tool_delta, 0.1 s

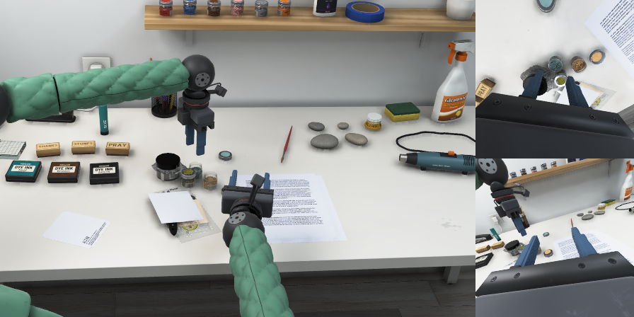R 72 864 1284, 8 0 100, 100 0 -8, 64. L -67 904 1482, -1 100 0, 52 0 -85, 47. Camera 1754, 3 54 84, 100 -5 0

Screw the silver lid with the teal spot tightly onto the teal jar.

R500500500 L500500528500501500500
